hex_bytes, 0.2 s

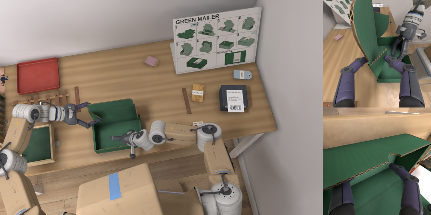R -192 1404 367, -55 80 25, -84 -53 -14, 52, tips 0 -33 145, 0 37 147. L -283 1274 435, 82 55 16, 17 3 -99, 32, tips 0 25 146, 0 -24 147. Base. Camera 1438, 0 94 35, 100 0 0

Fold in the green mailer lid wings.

8008008008008008006E48007E38038008008008167F182E800800800BFA800800800800800800800800800
